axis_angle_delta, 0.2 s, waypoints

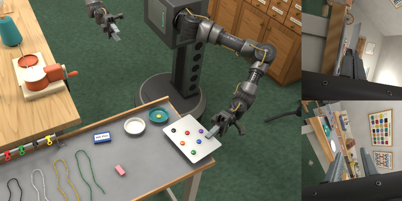R 442 178 191, -2 100 0, 0 0 100, 35. L 314 789 29, 95 31 0, 1 0 100, 1. Camera 831 1289 946, -32 -62 -72, -89 46 0

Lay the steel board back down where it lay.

right position: 0.0 0.0 0.0
left position: 0.0 0.3 -2.1; rotation: -0.05 -0.13 0.99 3.1; gripper: 0.0
